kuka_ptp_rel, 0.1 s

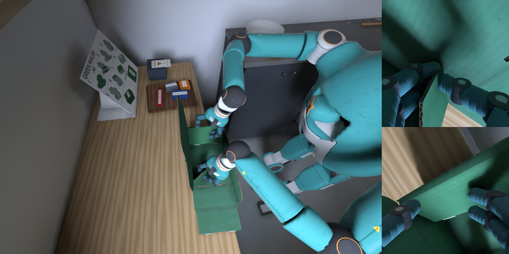R joints 101 43 -74 97 68 -94 -73, 550 -87 892, 30 -18 -94, -80 48 -35, 54, tips 0 -37 146, 12 34 146, -12 34 147. L joints 80 44 -58 95 55 -80 5, 581 91 819, 35 -9 -93, -46 85 -26, 0, tips 0 -1 138, 12 -13 146, -12 -12 147. Torso joints 429. Base. Camera 671 351 1508, -8 -60 -80, -99 14 0

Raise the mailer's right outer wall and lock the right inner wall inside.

R: PTP_REL {A1 -0.02, A2 -0.69, A3 -0.64, A4 -0.16, A5 -1.60, A6 -1.50, A7 4.33}
R: GRIP(57.8)
R: SET_index({index_x 0.0, index_y 0.4, index_z -0.9})
L: PTP_REL {A1 0.00, A2 -0.02, A3 0.00, A4 -0.05, A5 0.01, A6 0.02, A7 -0.03}
